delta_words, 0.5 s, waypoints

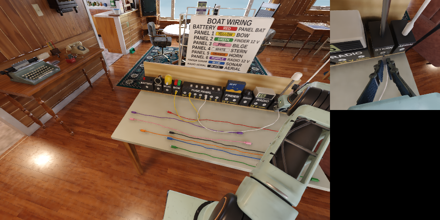R 748 569 564, 36 83 43, 93 -28 -24, 13. Base. Camera 637, 0 72 70, 100 0 0

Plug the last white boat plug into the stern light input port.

R right 6 up 1 away 27 tipaway 0 close 5 B500500500
